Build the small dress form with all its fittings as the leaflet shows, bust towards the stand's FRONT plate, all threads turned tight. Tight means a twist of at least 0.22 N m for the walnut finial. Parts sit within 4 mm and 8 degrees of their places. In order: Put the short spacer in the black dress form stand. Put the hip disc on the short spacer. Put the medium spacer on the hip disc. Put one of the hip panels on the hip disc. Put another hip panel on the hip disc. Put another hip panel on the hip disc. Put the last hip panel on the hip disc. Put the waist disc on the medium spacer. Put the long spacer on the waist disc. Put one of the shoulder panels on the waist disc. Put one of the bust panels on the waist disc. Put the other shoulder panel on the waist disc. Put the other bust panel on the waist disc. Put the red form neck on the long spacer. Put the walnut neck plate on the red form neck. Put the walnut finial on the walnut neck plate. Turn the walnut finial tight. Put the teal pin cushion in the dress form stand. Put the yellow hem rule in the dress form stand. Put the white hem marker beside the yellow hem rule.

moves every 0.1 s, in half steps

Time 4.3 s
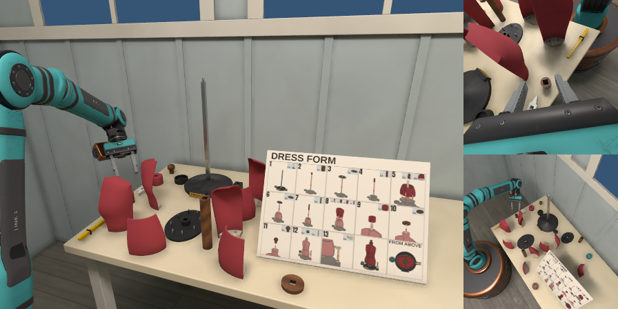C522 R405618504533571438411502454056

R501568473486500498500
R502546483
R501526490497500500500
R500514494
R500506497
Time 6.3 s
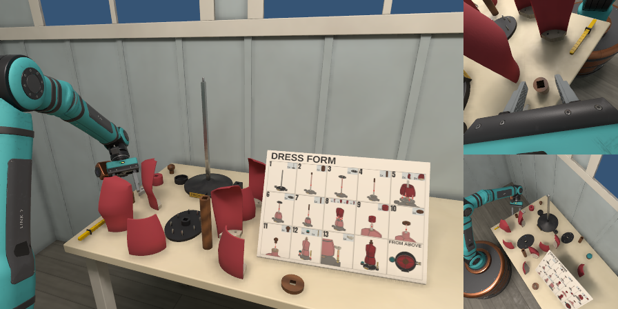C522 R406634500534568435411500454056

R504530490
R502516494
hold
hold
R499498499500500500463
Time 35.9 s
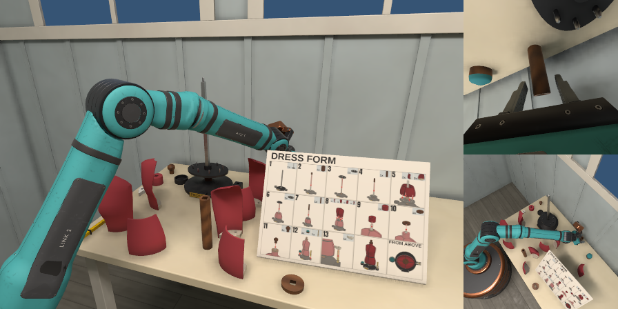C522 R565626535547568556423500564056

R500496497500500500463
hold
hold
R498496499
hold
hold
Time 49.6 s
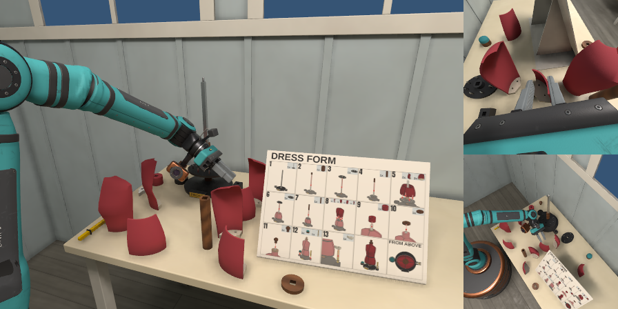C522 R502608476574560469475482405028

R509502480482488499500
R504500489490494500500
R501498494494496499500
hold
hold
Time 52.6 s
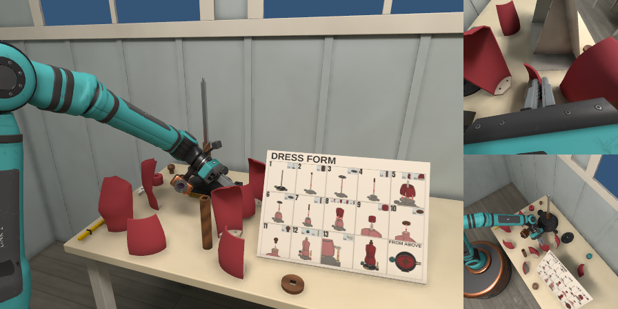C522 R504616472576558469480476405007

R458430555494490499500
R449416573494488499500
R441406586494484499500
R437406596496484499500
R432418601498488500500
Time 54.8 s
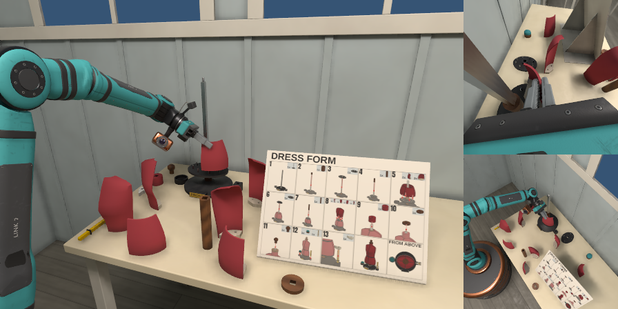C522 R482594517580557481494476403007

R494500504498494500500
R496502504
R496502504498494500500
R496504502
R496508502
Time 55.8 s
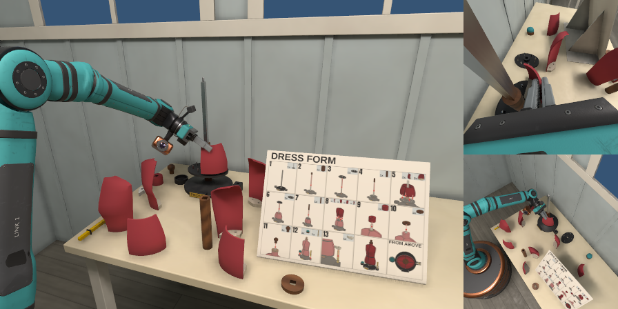C522 R482598518580557483497474403007

R498510498
R498508498
hold
hold
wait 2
R498498498500500500510
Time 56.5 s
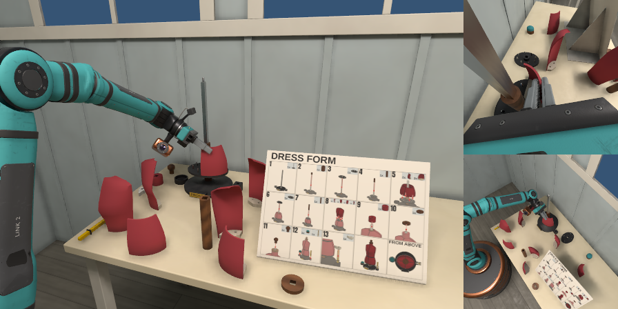C522 R482600518580557482497474403007

hold
hold
hold
R500496498
hold
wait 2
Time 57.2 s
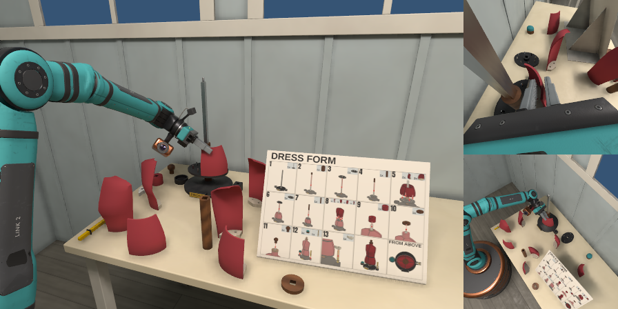C522 R482600518580557482497474403017

R478482502
R456468506
R434452500504510500500
R428448488508522502500
R434450468512540502500
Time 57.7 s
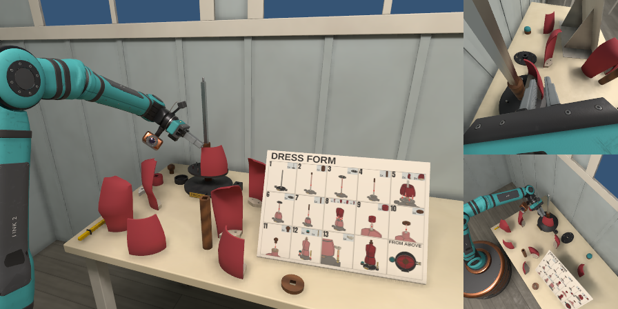C522 R472593518578558479491476403017

R445458452516552504500
R456468441518562503500
R463474434518566502500
R468478431518568498500
R471480431515568496500
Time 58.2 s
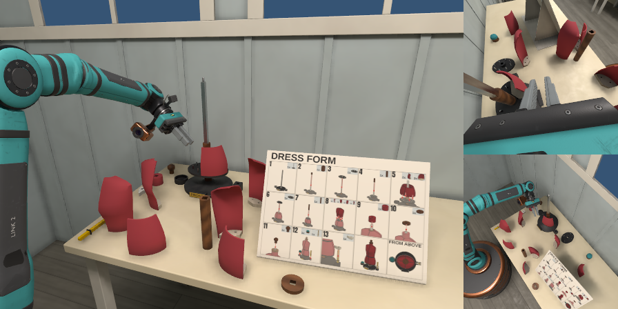C522 R463587506563563455450488414017

R475482430515568495500
R478484431515568493500
R482486428514568492500
R483488430515568490500
R486492428513568490500
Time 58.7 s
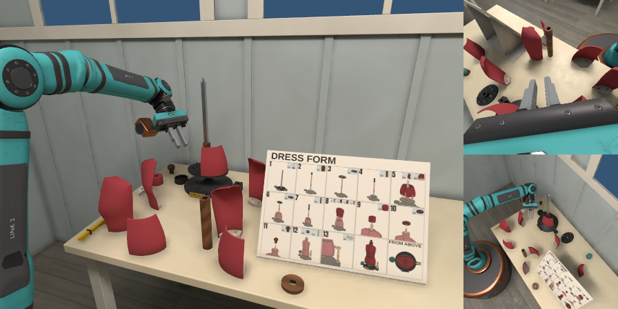C522 R459585492540567437416500447017

R490494429512568489500
R495496425513568490500
R500498422512566489500
R507502417513566492500
R513508415514566492500
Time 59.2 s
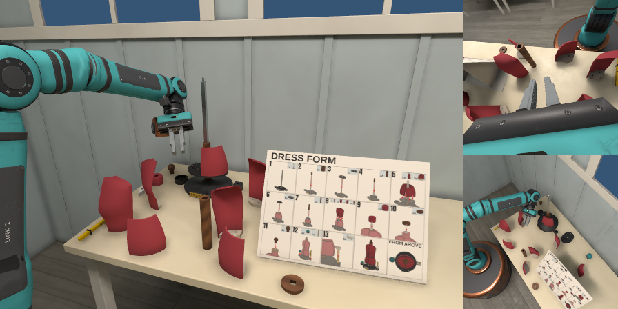C522 R459585476512571430401510493017

R522514410514568494500
R524516406513568494500
R528516402511566497500
R525514401511566498500
R523510400510566499500
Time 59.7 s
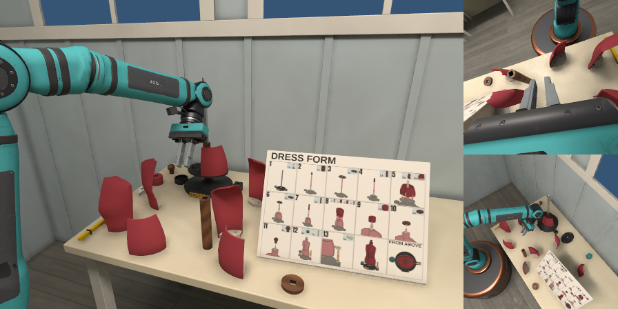C522 R465589457481577439410511541017

R520508402508568500500
R521508406504568500500
R520510409502568502500
R522510412499568502500
R525510414499568503511
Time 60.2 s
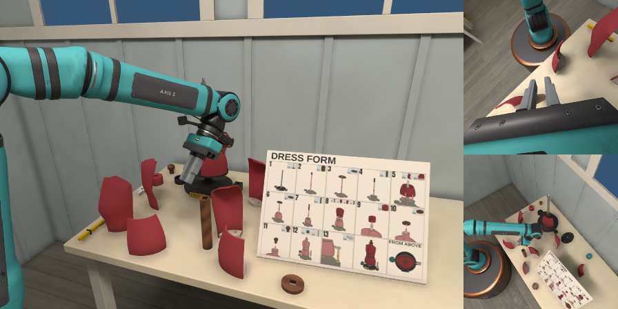C522 R469591437454578457441509580017

R528510421496566505500
R531512425496566505500
R536516431494566508500
R541520434493566510500
R549522442493566512500
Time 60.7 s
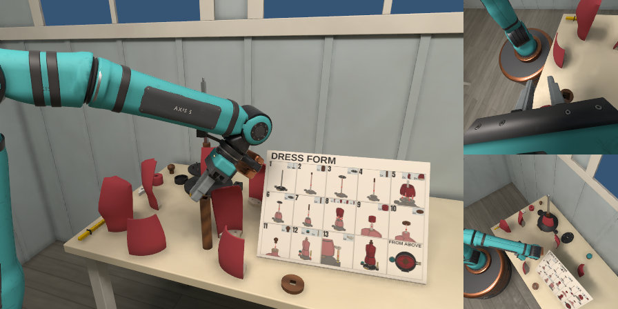C522 R477595423435574482485510598028

R554526449491566513500
R563532456493566514500
R568534462492564516500
R573538469493560519500
R574538475492556519500
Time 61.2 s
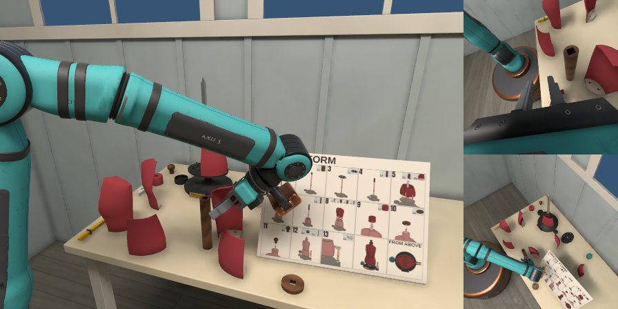C522 R491602415425565512530517594028

R568538481494550519500
R560532486494542516500
R548524490496532512500
R533518493497522508500
R520510495499512506500
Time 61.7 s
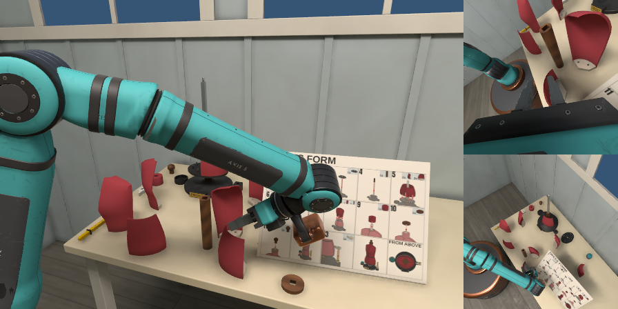C522 R502608412424558530551524582028

R510506496
R504500497500502500500
R500498498
hold
hold
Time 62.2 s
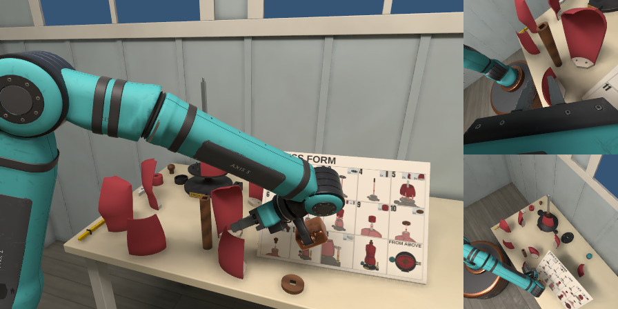C522 R503609412424557531552525582028

R491516498
R483532495500502500500
R479546494
R478546494
R483538495
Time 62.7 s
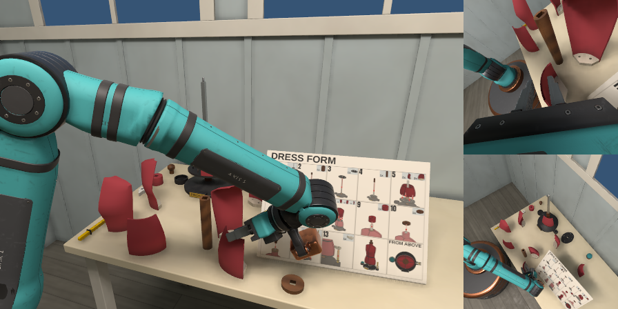C522 R500616412424557532553525581028

R487528496
R491516498
R495508497
hold
hold
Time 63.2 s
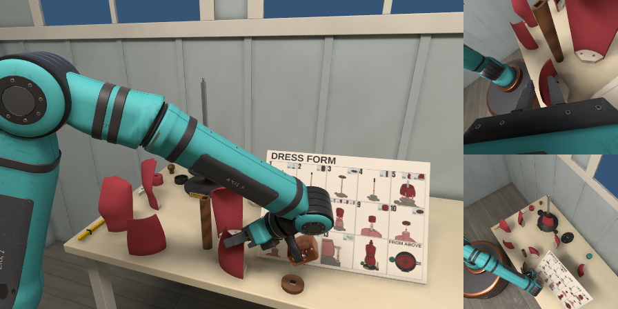C522 R499619411424557532553525581028

R498498498502500500472
hold
hold
R500498498500500500500
hold
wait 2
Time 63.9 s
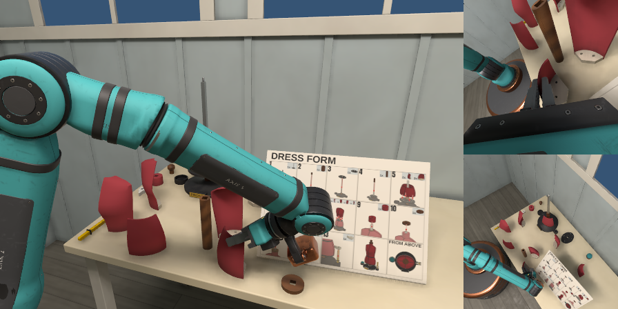C522 R499620411424557532553525581007

R498482498
R495468497500496498500
R485456495501484494500
R472456493500472488500
R460454491501456482500
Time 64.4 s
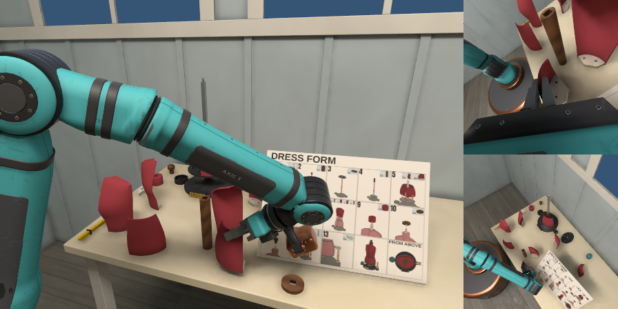C522 R497614411424559527548523585007

R452450490499446480500
R447446490500440478500
R448446489500438480500
R449446491502436482500
R449446492501434484500
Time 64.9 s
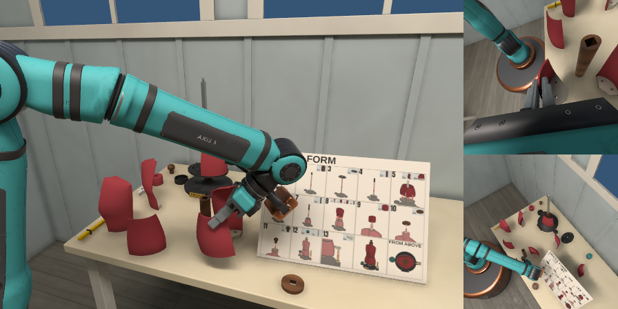C522 R487604409429570496512518598007

R449448495502434486500
R451448497501434487500
R453446499501436489500
R454446502500436490500
R454446505501434493500
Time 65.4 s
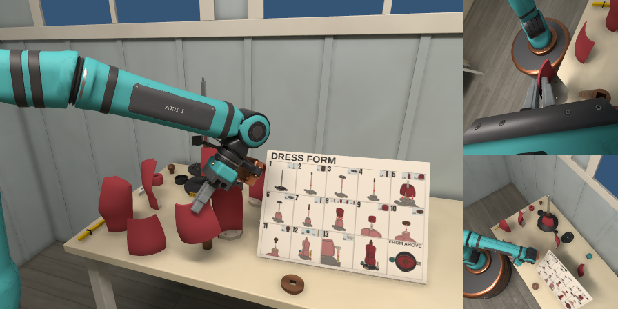C522 R477593409446577466467518593007

R453448506499434496500
R454448509498434497500
R456448512496436498500
R457446516496434497500
R457446521496434499500
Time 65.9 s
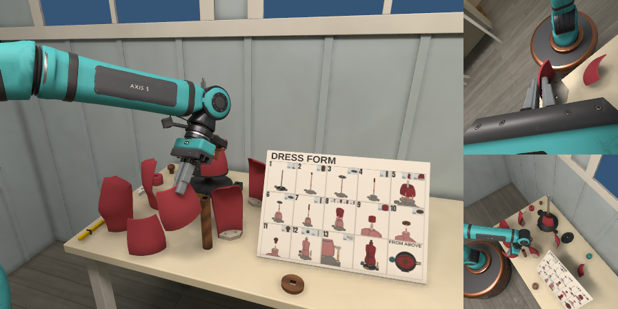C522 R468583411470577443429521567007

R455446527496434501500
R456448534494436501500
R457450539494436500500
R457450548492436502500
R459450558492434501500
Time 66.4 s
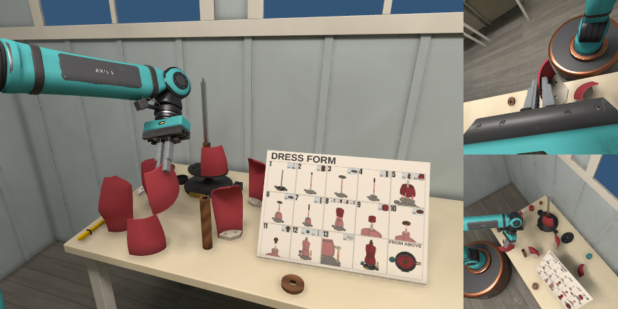C522 R459572419501574433406523525007

R458450568489434501500
R458450583489434500500
R460452596489436499500
R461456616489438498500
R464460631490440498500
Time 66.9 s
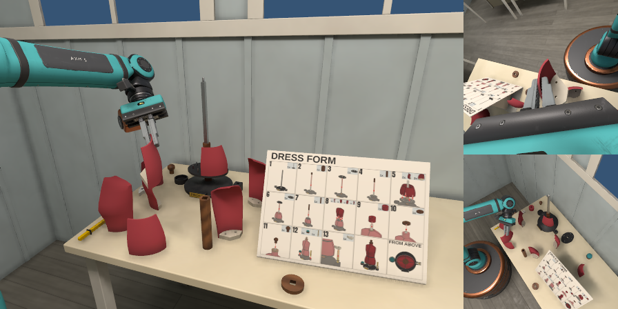C522 R451562437533569435406523477007

R469466646490444497500
R474472652493448496500
R482480656495454494500
R488488657495460494500
R494494659497464492500
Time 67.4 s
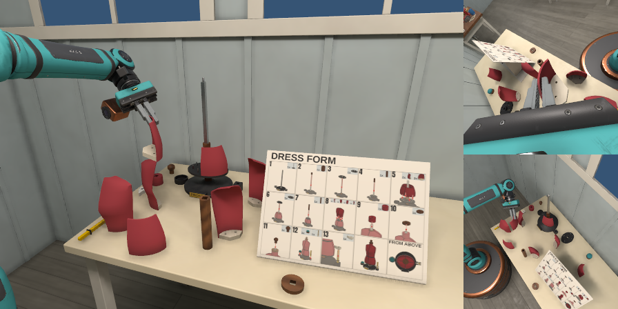C522 R445557469557564448421524443007

R501498661499468494500
R506502661499470494500
R509506661499470494500
R515510660501472491500
R518512659501474491500
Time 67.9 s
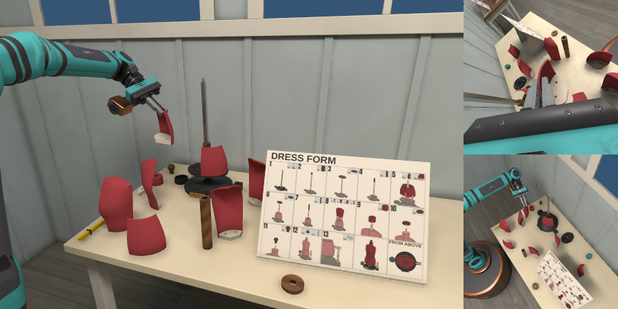C522 R446558503570560461437526427007

R525516656504480493500
R530522653507488494500
R539528651507494496500
R545534648507496496500
R557542640507496497500
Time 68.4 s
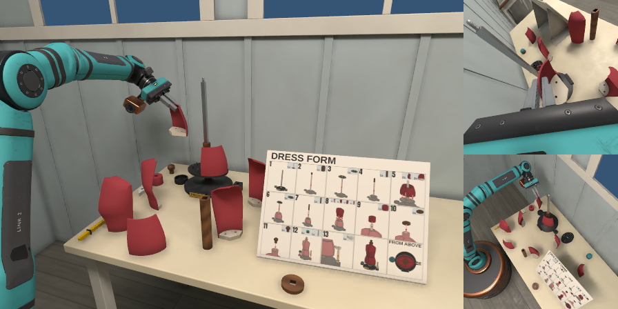C522 R452562535575559470445530422007

R570550627
R586560599
R599570565500502500500
R608576515496504501500
R613578472494506501500
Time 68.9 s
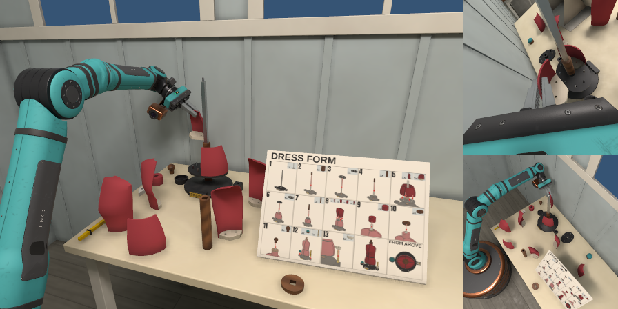C522 R469576555576559471446532422007

R605572437490506502500
R593566422490506502500
R574554422490506502500
R557544432492506502500
R534534455
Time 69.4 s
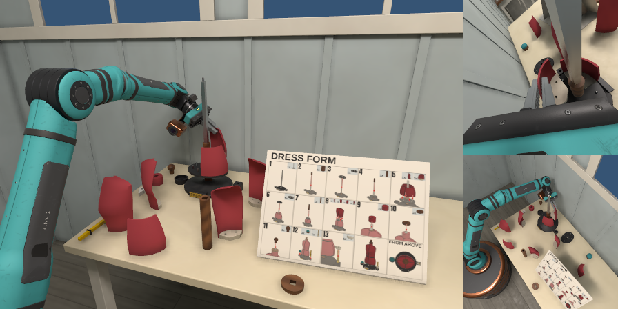C522 R488589541574557464442526422007

R518528473
R505520488
hold
R499502498
hold
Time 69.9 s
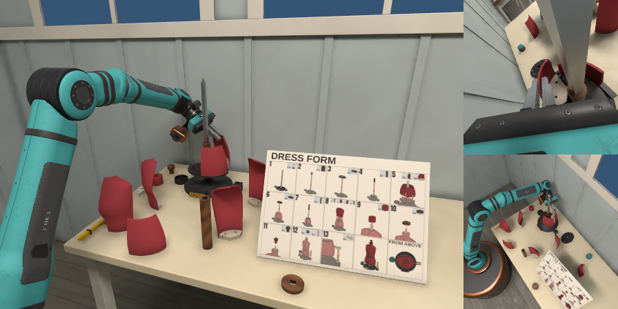C522 R491594538573557463441525423007

hold
R497498497
R495500495500502500500
R494500493500504500500
R494500493500506500500
R494500493499506498500
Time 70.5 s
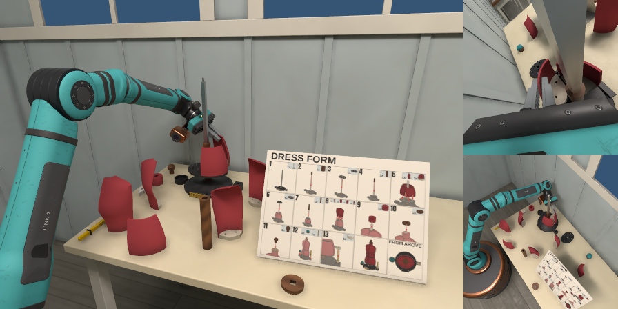C522 R490595538572557462440525424007

R494502493499506498500
R494504495502506499500
R494506495
R497508497
R497510497500502500500
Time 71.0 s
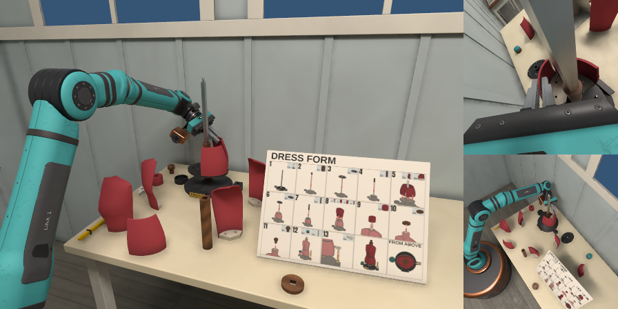C522 R489596537571557459437525426007

R497510499
R497512499
R497512499
R499512498
R499508498
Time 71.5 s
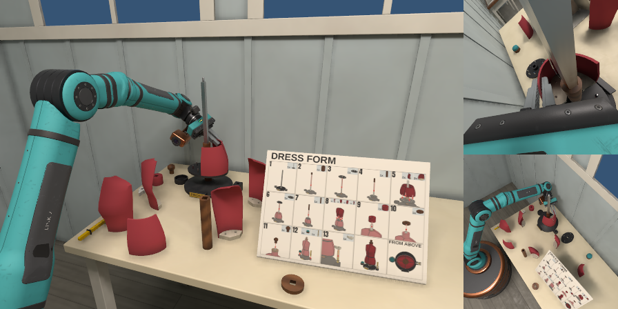C522 R489599537571557459437525427007

hold
hold
hold
R497498499500500500510
hold
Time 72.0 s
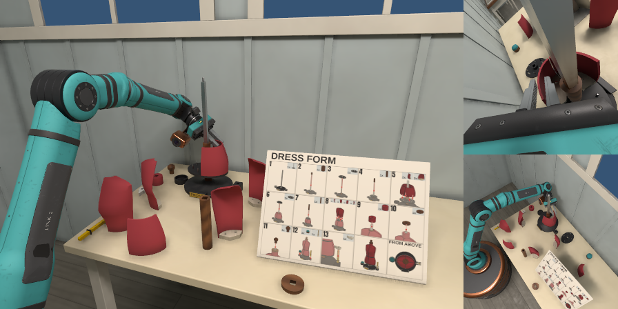C522 R489600537571557459437525427017

hold
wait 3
R483484506
R467470515
R451456518
R446446516
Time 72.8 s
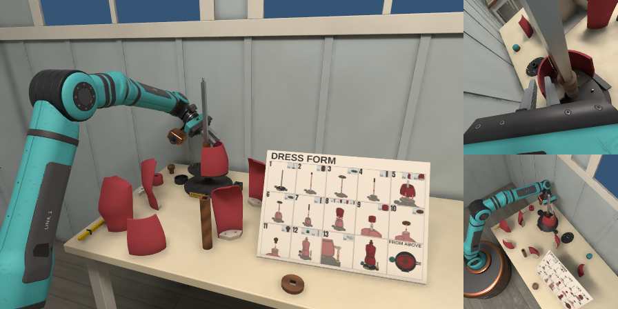C522 R485597539571557459437525426017

R440428503
R432406493
R429388477
R431378464
R440376453
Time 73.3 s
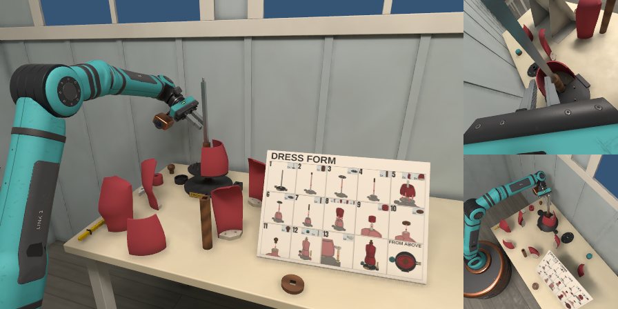C522 R472579538571557459437525426017

R449374441
R460374431499500498500
R467374425
R477376419
R486378418
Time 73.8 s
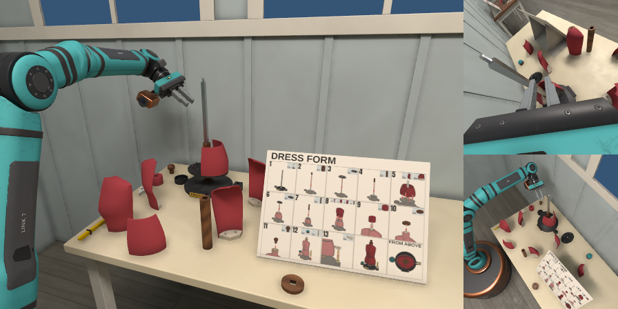C522 R464553524571557459438525426017

R493386420
R495396426
R496410436
R497424446
R500442460
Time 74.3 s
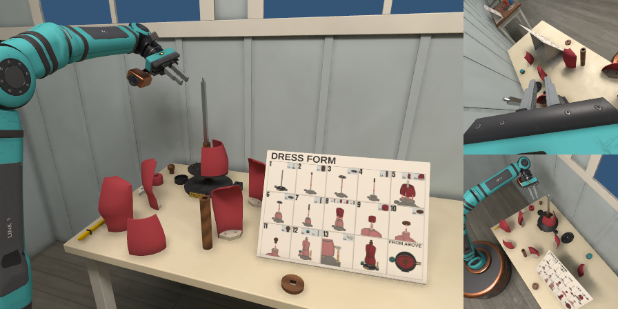C522 R463532510571557459437526426017

R499458471
R499476484
hold
R498494494
hold
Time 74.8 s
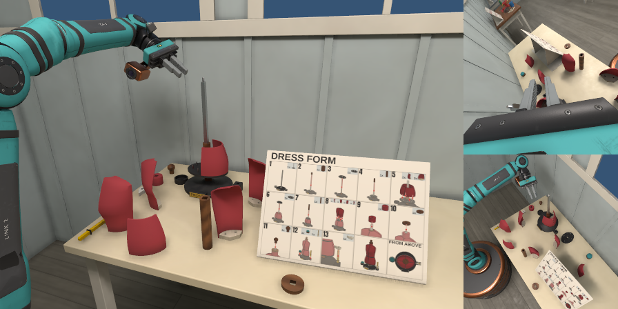C522 R463527506571557459437525426017

hold
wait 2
B500499500
B500498500
hold
hold
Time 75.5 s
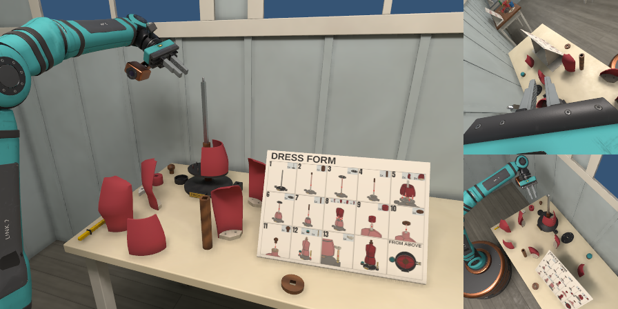C522 R464527506571557459437525426017

B500499500
B500497500
B499496500
B499495500
B499494500
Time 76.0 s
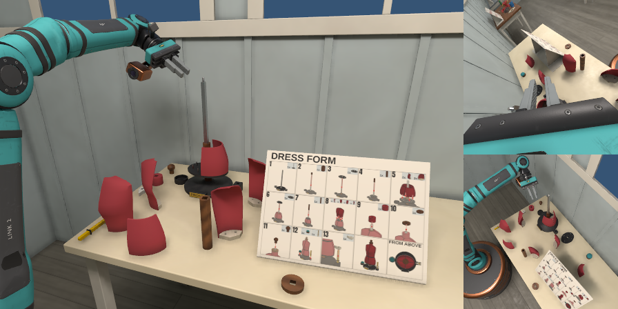C522 R465527506571557459437525426017

B500493500
B500493500
B499492500
B499491500
B499490500
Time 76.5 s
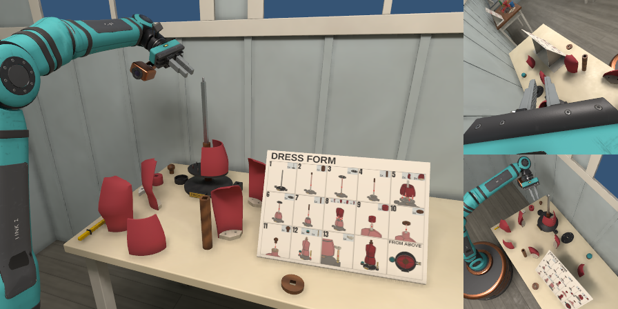C522 R469527506571557459437525426017

B499489500
B499489500
B499488500
B499488500
B499488501
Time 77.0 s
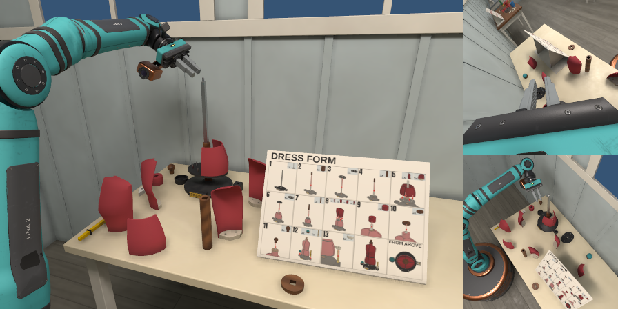C522 R474527506571557459437525426017

B499489500
B499489500
B499488500
B499488500
B499489500
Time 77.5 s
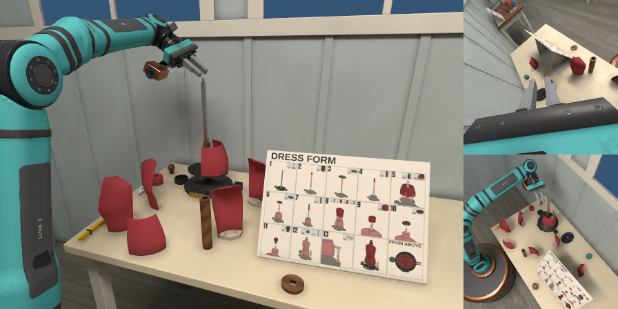C522 R480527506571557459437525426017

B499490500
B500491500
B500491500
B499492500
B499493501
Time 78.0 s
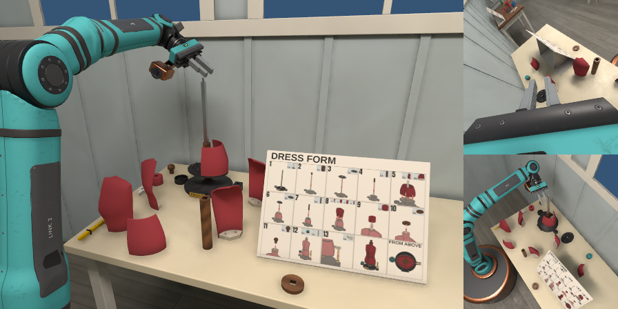C522 R484527507571557459437525426017

B499494500
B500495500
B500496500
B500497500
hold
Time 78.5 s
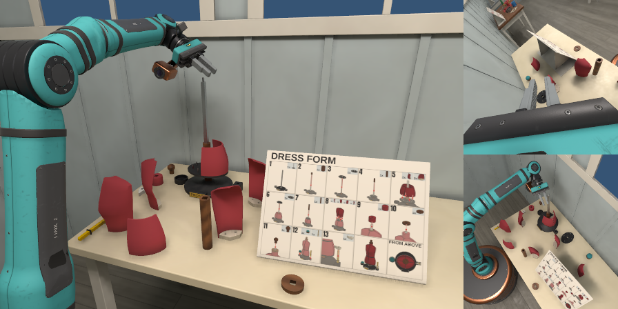C522 R487527507571557459438525426017

hold
B500499500
hold
B500498500
B500497500
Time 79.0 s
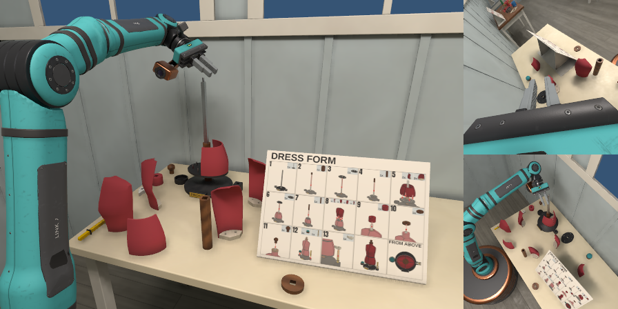C522 R487527507571557459437525426017

B500496500
B499496500
B499496500
B499495500
B500495500
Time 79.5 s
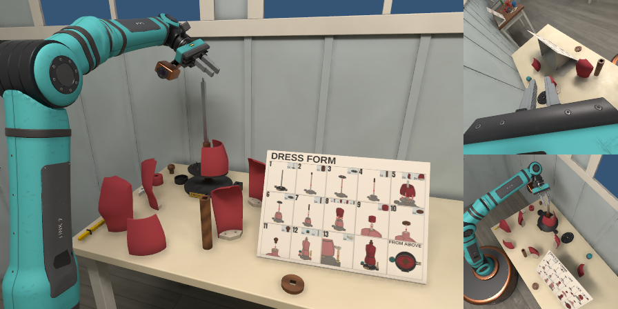C522 R489527506571557459437526426017

B500494500
B500494500
B499494500
B499495500
B500495500
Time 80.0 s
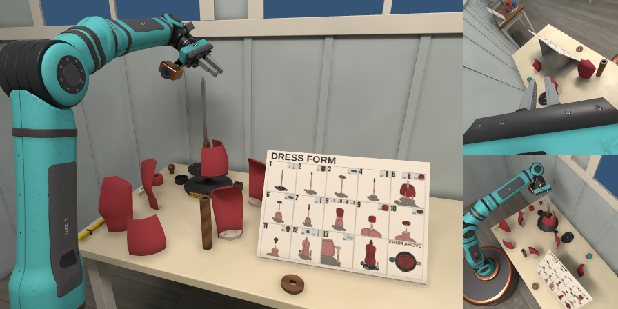C522 R492527506571557459437525426017

B500495500
B500495500
B499496501
B500497501
B500497500
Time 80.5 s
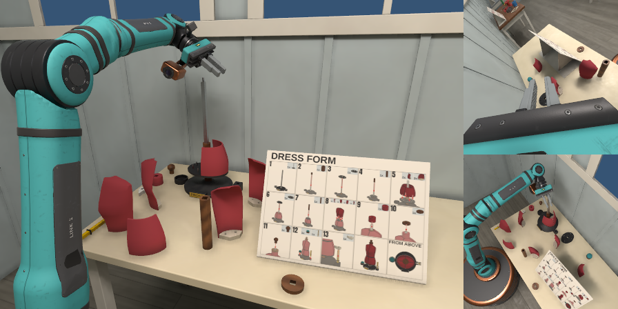C522 R494527507572557459438525426017

hold
hold
hold
hold
hold
